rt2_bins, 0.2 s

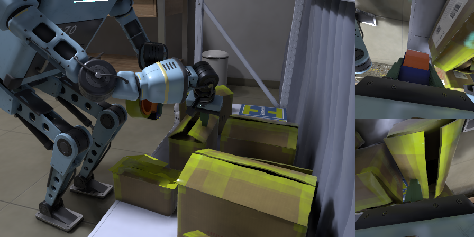R 569 87 473, -9 41 -91, -100 -6 7, 0. L 381 43 503, 14 -44 -89, 99 7 12, 58. Base. Camera 850 -819 899, -36 84 -40, 92 39 0

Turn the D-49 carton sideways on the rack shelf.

0 128 128 118 128 128 128 255 128 128 128 128 128 128 144 128 128 128
